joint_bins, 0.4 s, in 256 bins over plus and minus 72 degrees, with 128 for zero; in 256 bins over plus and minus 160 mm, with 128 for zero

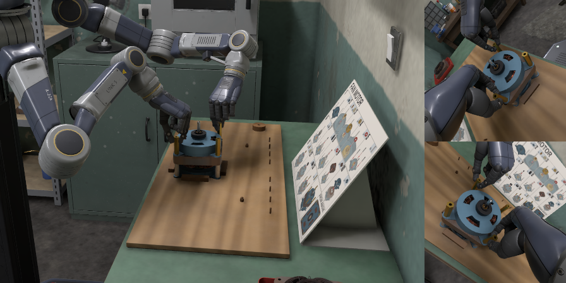R joints 35 47 -83 116 19 -92 56, 437 -58 127, 0 1 -100, 99 13 0, 1, tips 15 36 124, 16 58 125, 6 45 62, -10 42 56, -22 42 51. L joints 16 67 -59 51 89 -93 -83, 542 57 126, 0 1 -100, 38 92 1, 0, tips 16 -36 123, 16 -58 125, 6 -45 63, -10 -41 57, -22 -42 51. Torso joints 645. Base. Camera 634 -1278 643, -8 92 -39, 100 9 2

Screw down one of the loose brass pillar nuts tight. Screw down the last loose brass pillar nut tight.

119 129 130 126 122 116 147 8 126 114 133 126 144 134 128 127 129 128 128 128 128 128 128 121 133 127 115 131 119 109 7 127 141 132 125 114 133 128 129 129 128 129 129 128 129 129 127 128 128 128
